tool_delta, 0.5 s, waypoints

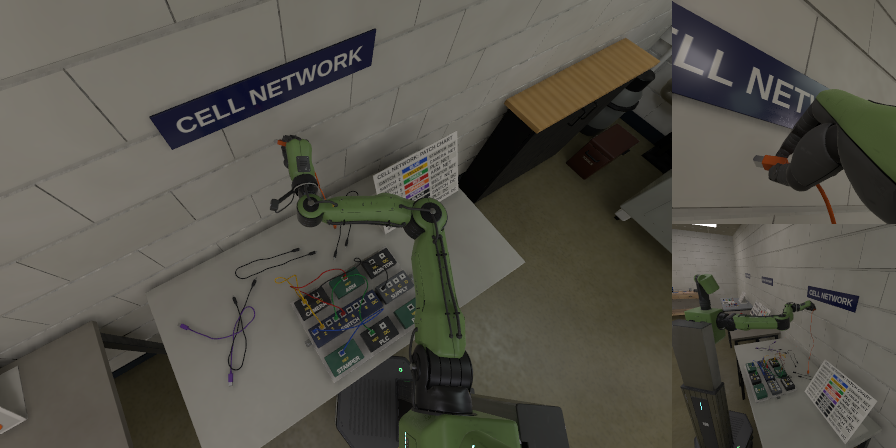R -123 695 563, -39 49 78, 12 -81 57, 1, tips 16 35 125, 16 56 126, 7 45 63, -11 43 56. Base. Camera 2116, 2 91 42, 100 -2 0

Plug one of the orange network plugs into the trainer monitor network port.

R429415525510449459499t501513496i502486495m500499500r500499500 B500500500
